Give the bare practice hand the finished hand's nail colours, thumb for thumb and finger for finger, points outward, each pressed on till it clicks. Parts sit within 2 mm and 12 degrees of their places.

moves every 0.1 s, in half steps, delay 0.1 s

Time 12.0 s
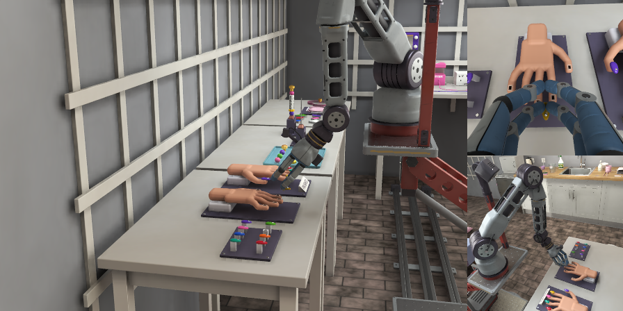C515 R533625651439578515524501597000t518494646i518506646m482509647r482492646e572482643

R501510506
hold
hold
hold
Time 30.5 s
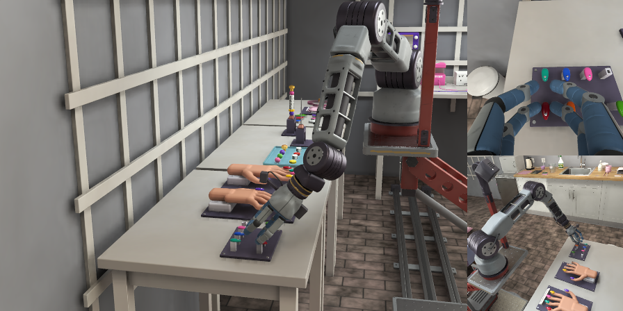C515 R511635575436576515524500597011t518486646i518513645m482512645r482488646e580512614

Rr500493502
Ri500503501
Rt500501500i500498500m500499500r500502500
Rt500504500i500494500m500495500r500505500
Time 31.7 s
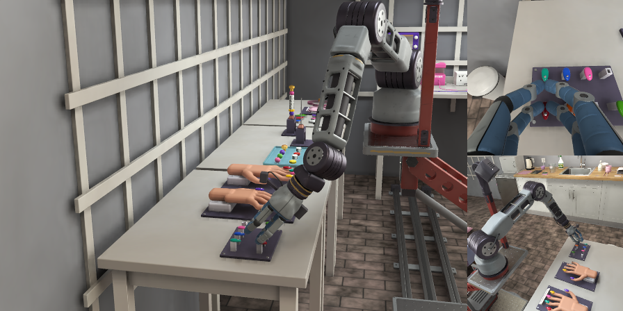C515 R511635575436576515524500597000t518492647i518506648m482508648r482491648e580512614

Ri500493497m500492497
Ri500492497
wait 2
R500498500
R500492500t500504498i500493497
R500486500
R500480500t500503498
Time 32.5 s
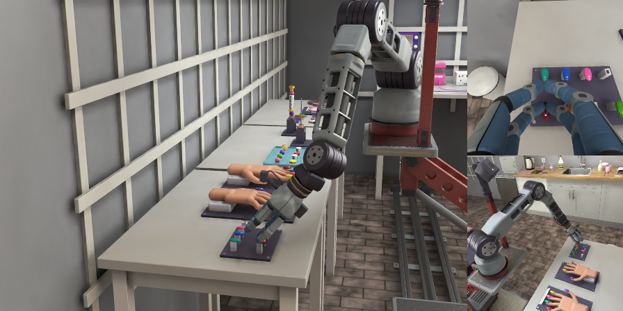C515 R511634575436576515524500597000t518492647i518505647m482508648r482492648e580511614

R501470506i500494497
R502462516
R505464539
R511472563
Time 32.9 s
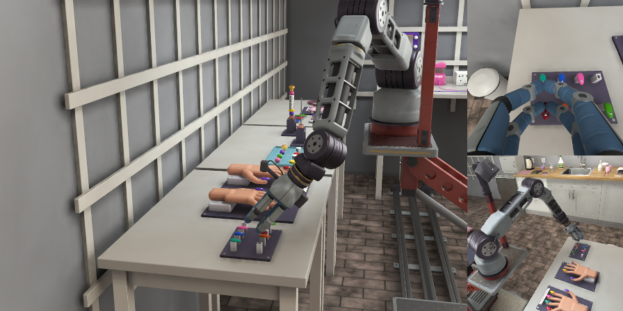C515 R512627577436576515524501597000t518492647i518504647m482508648r482492648e581506616

R515482585
R518492599t500503498
R519500604
R519500604i500495498
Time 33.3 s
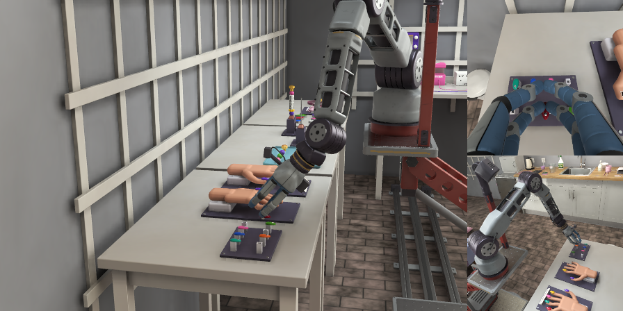C515 R515624595436576515524501597000t518492646i518504647m482508648r482492648e581495623

R517500603
R517500603t500503499
R517502600
R517502593
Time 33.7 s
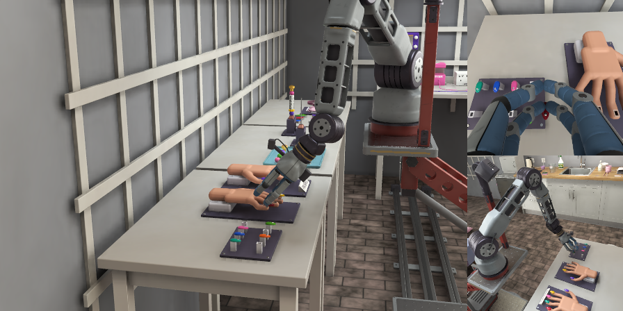C515 R519624617436576515524501597000t518491646i518504647m482508648r482492648e578488631

R514506577i500496498
R511512558
R505516535
R503516517
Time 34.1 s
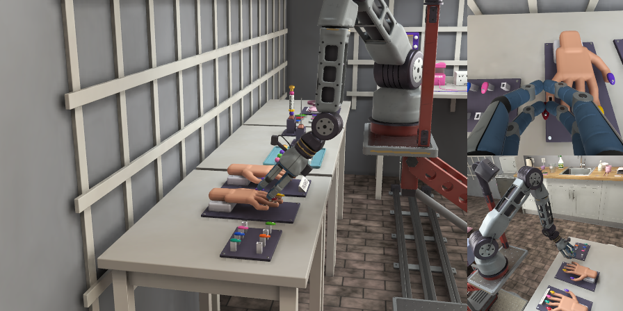C515 R522626632436576515524501597000t518491646i518504647m482508648r482492648e575486636

R501510506
hold
Rt500502499
hold
R497500501
R491500503
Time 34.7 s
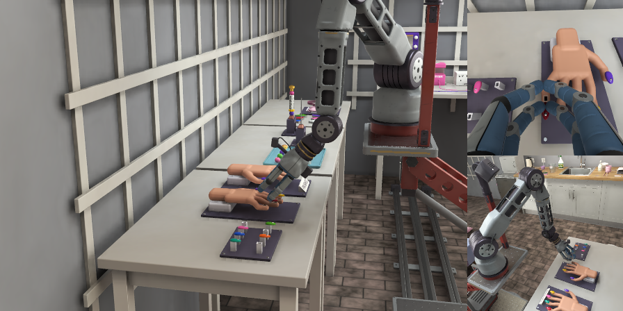C515 R522628633436576515524500597000t518491646i518504647m482508648r482492648e573487636

R483502503
R482504505
R483506503
R489506502
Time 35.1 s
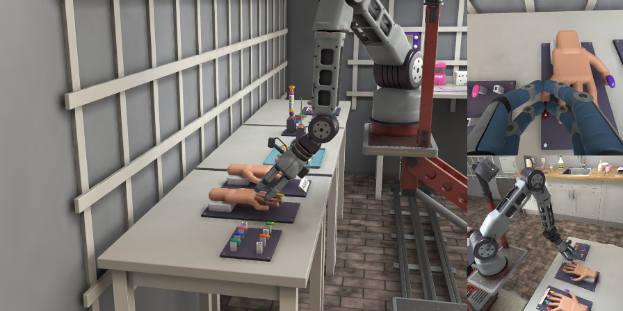C515 R519628634436576515524500597000t518491646i518504647m482508648r482492648e571488637

R494506501
hold
hold
hold
